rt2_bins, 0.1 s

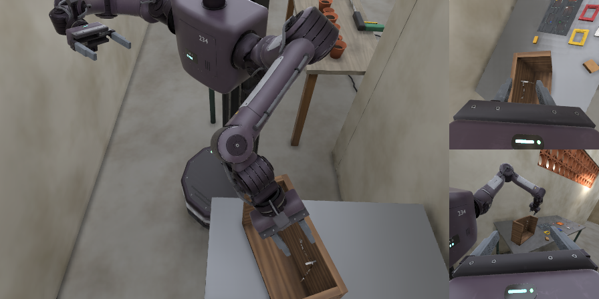R 388 -88 1277, -9 99 -7, 96 11 24, 110. L 434 615 1128, -8 62 -78, 81 -41 -41, 50. Camera 743 684 1825, -45 -42 -79, -68 73 -1

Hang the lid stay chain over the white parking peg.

1 128 128 128 128 128 128 0 128 128 128 128 128 128 138
